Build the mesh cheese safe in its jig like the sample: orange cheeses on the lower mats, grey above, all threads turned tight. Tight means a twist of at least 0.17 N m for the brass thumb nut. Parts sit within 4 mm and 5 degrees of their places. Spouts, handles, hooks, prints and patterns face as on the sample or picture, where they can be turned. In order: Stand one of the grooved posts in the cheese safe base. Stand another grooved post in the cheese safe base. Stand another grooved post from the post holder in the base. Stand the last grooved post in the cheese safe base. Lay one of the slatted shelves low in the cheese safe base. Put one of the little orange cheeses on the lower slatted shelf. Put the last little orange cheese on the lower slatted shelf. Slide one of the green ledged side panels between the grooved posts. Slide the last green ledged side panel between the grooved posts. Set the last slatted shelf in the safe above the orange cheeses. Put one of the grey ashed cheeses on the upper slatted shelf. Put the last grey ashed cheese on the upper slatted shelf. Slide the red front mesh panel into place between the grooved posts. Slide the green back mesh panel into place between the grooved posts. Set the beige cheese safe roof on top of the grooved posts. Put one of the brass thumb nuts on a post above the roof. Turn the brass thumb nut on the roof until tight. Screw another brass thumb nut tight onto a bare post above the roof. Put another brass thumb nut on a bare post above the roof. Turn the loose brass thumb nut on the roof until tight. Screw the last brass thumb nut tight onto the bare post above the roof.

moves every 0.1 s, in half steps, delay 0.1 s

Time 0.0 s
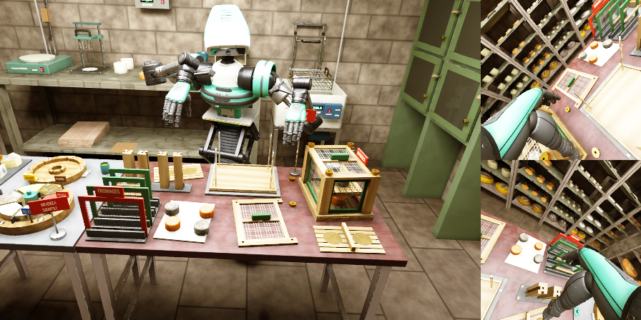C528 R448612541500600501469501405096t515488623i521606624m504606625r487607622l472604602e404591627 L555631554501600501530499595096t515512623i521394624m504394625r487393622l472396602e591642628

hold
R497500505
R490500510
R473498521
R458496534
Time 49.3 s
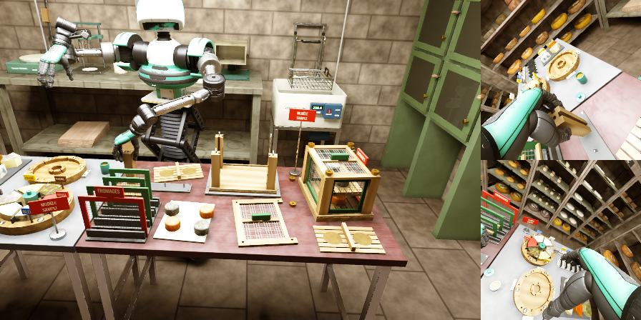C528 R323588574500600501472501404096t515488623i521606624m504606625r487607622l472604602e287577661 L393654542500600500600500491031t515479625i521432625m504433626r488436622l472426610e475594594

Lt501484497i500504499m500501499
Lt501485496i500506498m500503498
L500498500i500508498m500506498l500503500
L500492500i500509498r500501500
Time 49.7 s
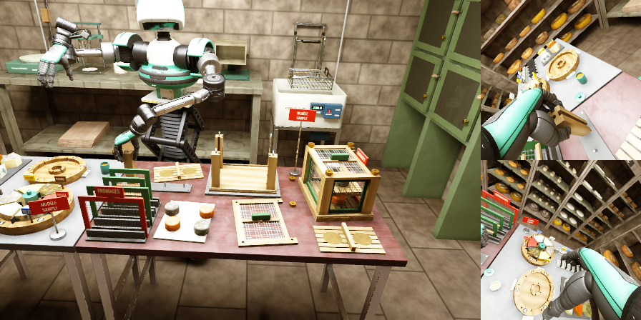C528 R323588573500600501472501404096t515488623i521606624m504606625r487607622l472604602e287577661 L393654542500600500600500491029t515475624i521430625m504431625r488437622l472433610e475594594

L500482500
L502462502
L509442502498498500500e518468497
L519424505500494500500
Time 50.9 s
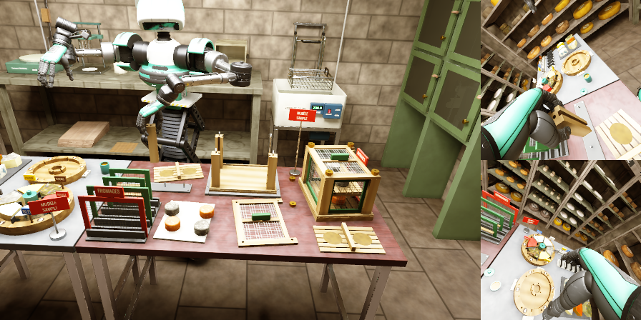C528 R323588573500600501472501404096t515488623i521606624m504606625r487607622l472604602e287577661 L422625550500600500597500524029t515476624i521431625m504432625r488438622l472436610e510579612

L609466528502466500500
L609464528502466500500
L609464528502466500500
L609464528500464500500
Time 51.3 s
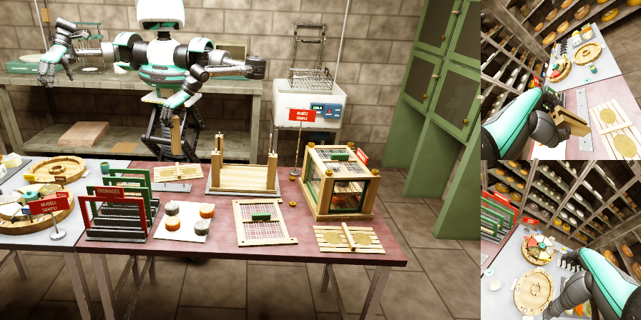C528 R323588573500600501472501404096t515488623i521606624m504606625r487607622l472604602e287577661 L447617557500600500587500549029t515476624i521431625m504432625r488438622l472436610e523577630

L609464526500464500500
L609466528502466498500
L609466528502466498500e526504585
L609468528502466500500
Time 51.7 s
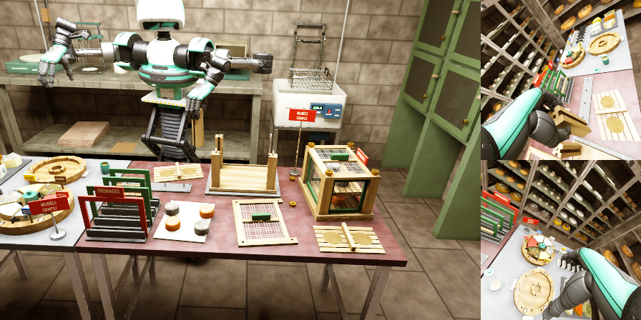C528 R323588574500600501472501404096t515488623i521606624m504606625r487607622l472604602e287577661 L467611562500600500574500567029t515476624i521431625m504432625r488438622l472436610e530577649

L609470528500466500500
L611474528500464500500
L611478528500464500500
L613482528502464500500
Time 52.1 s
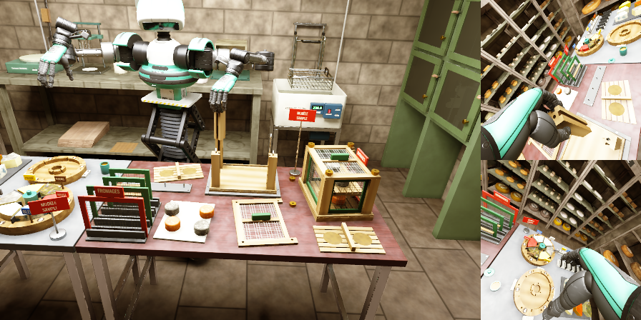C528 R323588574500600501472501404096t515488623i521606624m504606625r487607622l472604602e287577661 L492605569500600499553501585029t515476624i521431625m504432625r488438622l472436610e532578665

L613486528502464498500e497510560
L613490529502464498500e494508556
L613492529500464500500e492504554
L613496529500464500500e492502544
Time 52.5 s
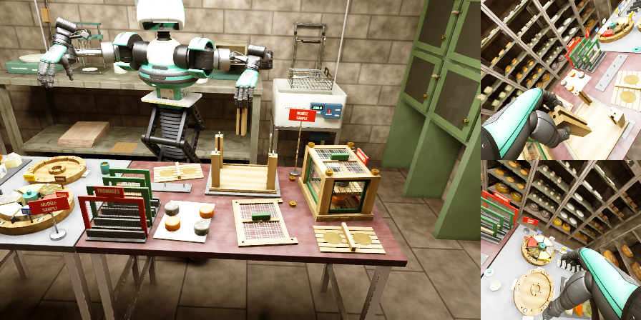C528 R323588573500600501472501404096t515488623i521606624m504606625r487607622l472604602e287577661 L512603574500600500533500595029t515476624i521431625m504432625r488438622l472436610e531579678

L607498527500466500500
L594500523500470498500t500487497i499508498m501506498
L579506522502476498500
L556504514500482498500
